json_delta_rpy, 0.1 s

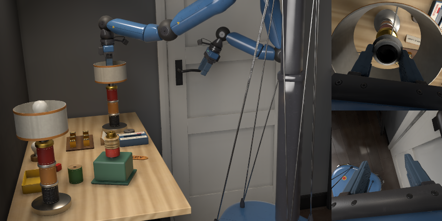R 374 -164 244, 49 9 -87, 49 -85 19, 68. L 712 231 305, 0 0 -100, -57 82 0, 51. Base. Camera -396 2027 659, 40 -88 -26, -91 -40 -4

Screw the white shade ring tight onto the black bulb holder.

{"right": {"grip": 0.73}, "left": {"position": {"x": 0.4, "y": -0.4, "z": -0.1}, "rotation": {"roll": 0.0, "pitch": -0.1, "yaw": -11.8}, "grip": 0.49}}
